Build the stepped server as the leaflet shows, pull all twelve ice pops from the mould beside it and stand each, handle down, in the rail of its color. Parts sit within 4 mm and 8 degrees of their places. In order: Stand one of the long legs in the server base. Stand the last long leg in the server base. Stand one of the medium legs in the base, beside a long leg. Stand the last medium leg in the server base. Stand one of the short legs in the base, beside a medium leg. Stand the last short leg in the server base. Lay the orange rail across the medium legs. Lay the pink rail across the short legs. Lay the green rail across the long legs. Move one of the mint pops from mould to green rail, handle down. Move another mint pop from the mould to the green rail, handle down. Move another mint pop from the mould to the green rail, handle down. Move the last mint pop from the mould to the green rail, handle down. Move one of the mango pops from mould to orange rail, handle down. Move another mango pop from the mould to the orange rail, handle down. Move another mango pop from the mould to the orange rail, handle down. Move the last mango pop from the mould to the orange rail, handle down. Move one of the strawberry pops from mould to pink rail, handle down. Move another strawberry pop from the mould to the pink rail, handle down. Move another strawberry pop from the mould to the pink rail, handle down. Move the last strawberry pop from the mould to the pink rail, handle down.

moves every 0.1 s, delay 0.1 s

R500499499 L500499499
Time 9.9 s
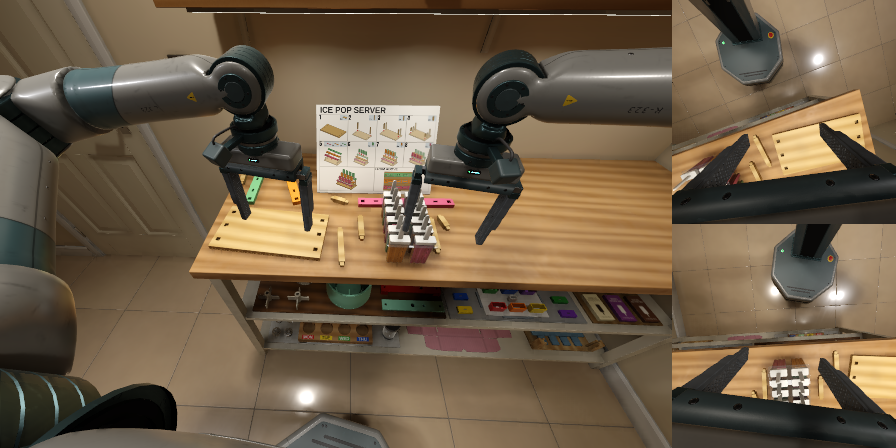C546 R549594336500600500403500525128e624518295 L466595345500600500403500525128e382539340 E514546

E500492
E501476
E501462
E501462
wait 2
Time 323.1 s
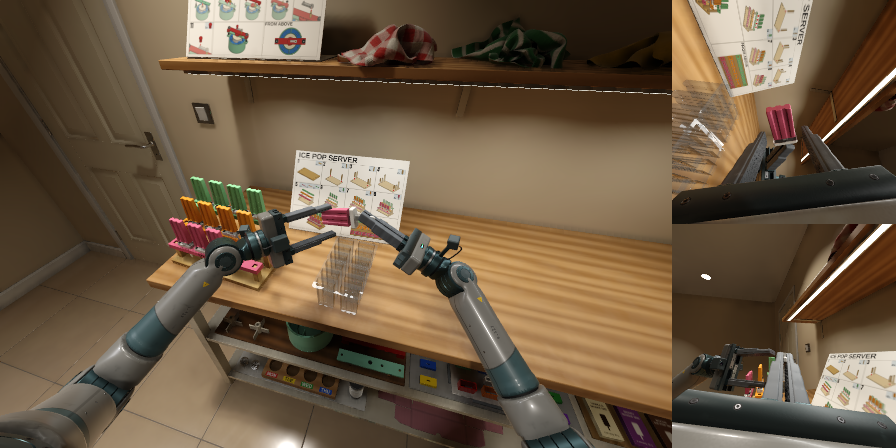C536 R513591384421465550547517586004e590640272 L495596385587501550486404526065e385633296 E514537

hold
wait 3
L501500499
hold
hold
hold
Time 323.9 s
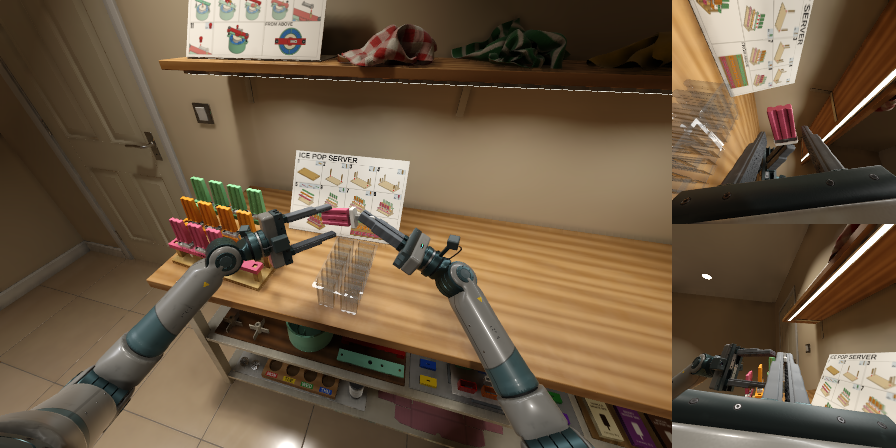C536 R513591384421465550547516587004e590640272 L495597385587501550486404526065e385633296 E514537

L505498501
L510498503500501499500
L519498508
L524499511
L524498511
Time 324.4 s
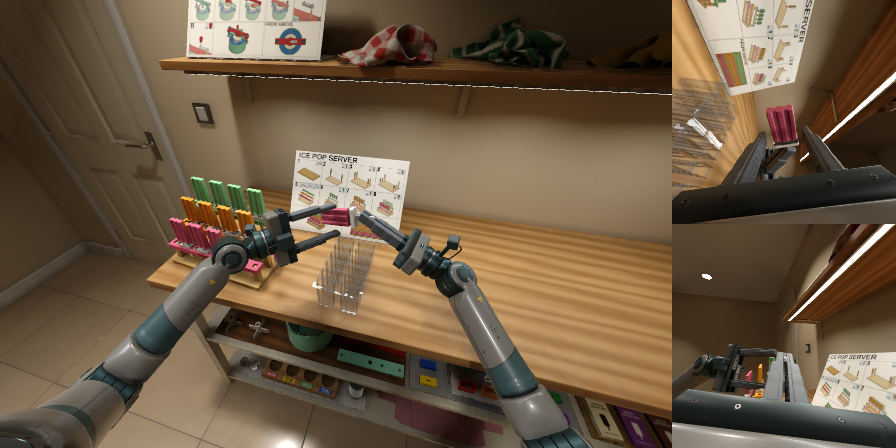C536 R513591384421465550547516587004e590640272 L499597387587500549485405526065e388634298 E514537

L518499509
L510498504
hold
hold
L501499499500500500492
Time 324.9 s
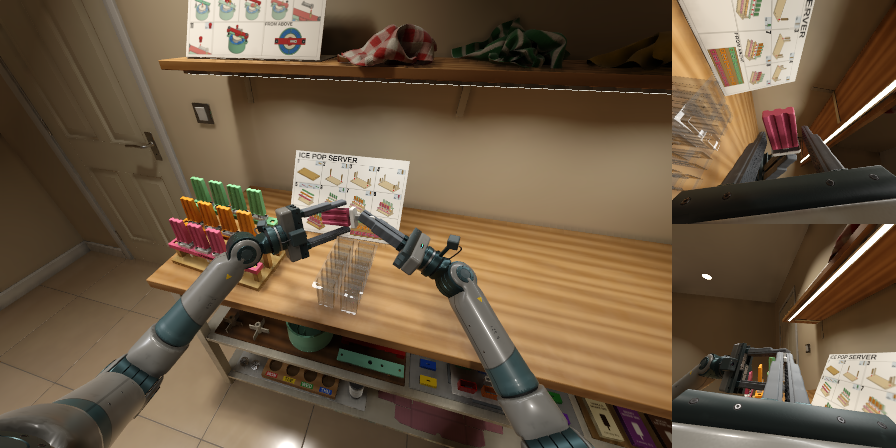C536 R513591384421465550547516587004e590640272 L505596390587500549485405526065e395636302 E514537

L501499499
hold
hold
L500499498500500500486
hold
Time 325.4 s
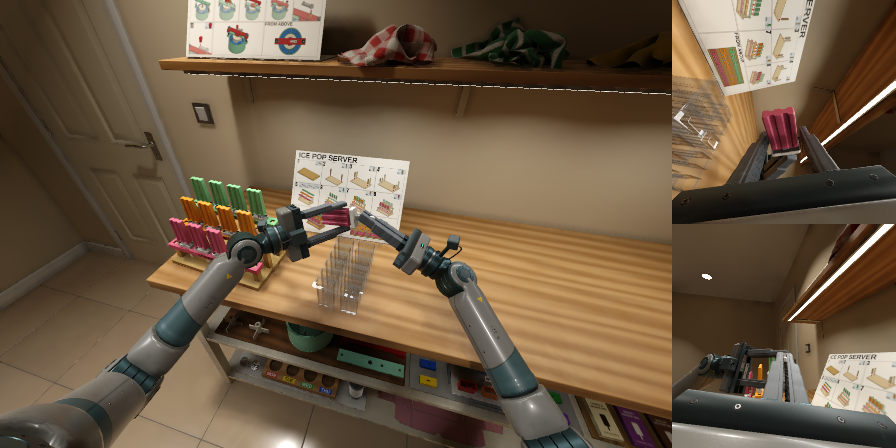C536 R513591384421465550547516587004e590640272 L505597391587500549485405527046e395636302 E514537

hold
L501498499
hold
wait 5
R500500499500500500521 L500498499
R499500499 L499498499
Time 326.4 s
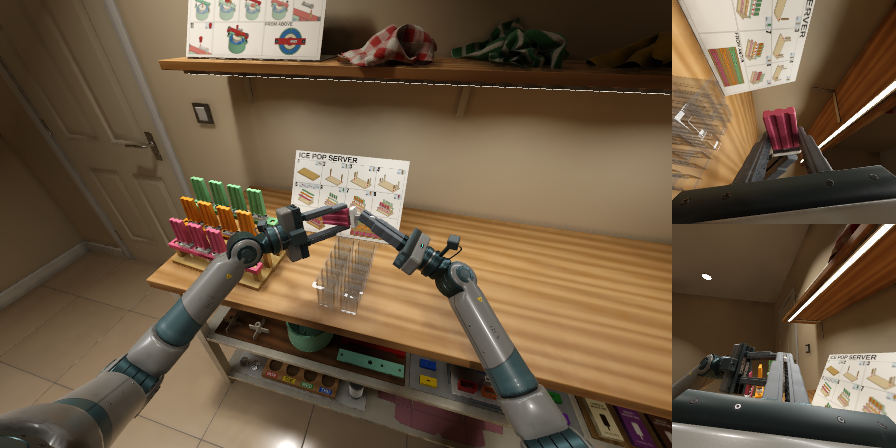C536 R513591384421465550547516587004e590640272 L505597391587500549485405527046e395636302 E514537

hold
L498500500
R508496495 L494501502
R516494491 L488503504501500501500e487492500
R522492488 L481505504503500503500e479488499
